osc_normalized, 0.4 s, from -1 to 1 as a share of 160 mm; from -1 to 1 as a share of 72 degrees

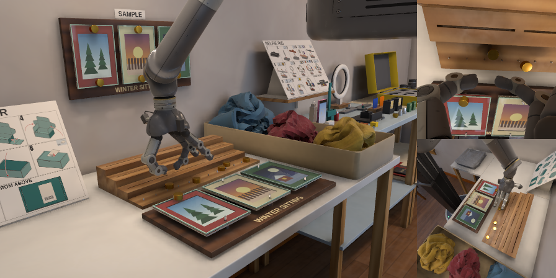R 584 -70 75, -1 -3 -100, -25 -97 3, 27, tips 0 -26 158, 30 124 157, 0 24 160, -30 125 157. Camera 16 666 401, 50 -83 -25, -86 -51 -3

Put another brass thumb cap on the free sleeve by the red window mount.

[0.126, -0.127, -0.142, -0.003, -0.002, -0.124, 0.64, 0.000, 0.000, 0.000, 0.000, 0.000, 0.000, 0.000, 0.000, 0.000, 0.000, 0.000, 0.000]
